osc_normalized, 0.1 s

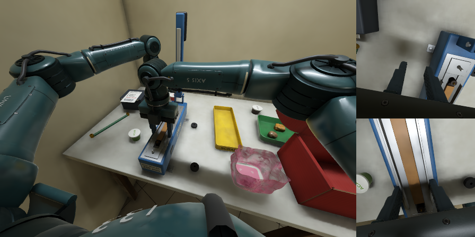R 383 151 91, 0 0 -100, -1 -100 0, 49. L 559 241 122, 0 1 -100, -2 -100 -1, 32. Base. Head 14 40. Camera 112 21 405, 74 19 -65, 25 -97 0

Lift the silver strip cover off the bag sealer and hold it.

[0.000, 0.000, 0.019, 0.000, 0.000, 0.000, 0.27, 0.000, 0.000, 0.000, 0.000, 0.000, 0.000, 0.41, 0.000, 0.000, 0.000, 0.000, 0.000]
